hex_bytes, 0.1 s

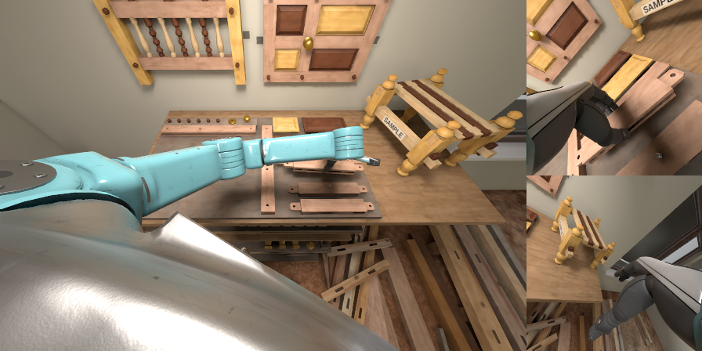R 578 282 90, 12 98 17, 56 -21 80, 96, tips 15 -12 123, 21 106 124, 4 106 125. L 212 478 385, 0 100 0, -9 0 -100, 39, tips 15 -21 124, 21 -74 125, 4 -75 125. Base. Head 30 55. Camera 568, 0 82 57, 100 0 0

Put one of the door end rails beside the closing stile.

8008008008008008000008008008008008008008008008006E87FB7ED80880A97BBF3800800800800800800800800800800800800800800
